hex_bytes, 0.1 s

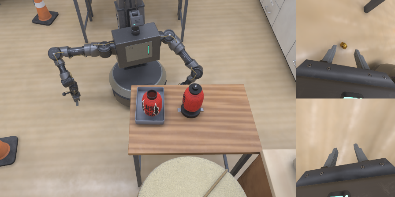R -667 1822 1269, -12 99 -7, -50 0 86, 50. L 100 1970 1219, -49 74 -47, -87 -41 27, 56. Base. Camera 2032, -1 81 58, 100 1 0

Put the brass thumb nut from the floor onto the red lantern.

8008008008008008008AE7E57E78037BB88F98D7CD800800800
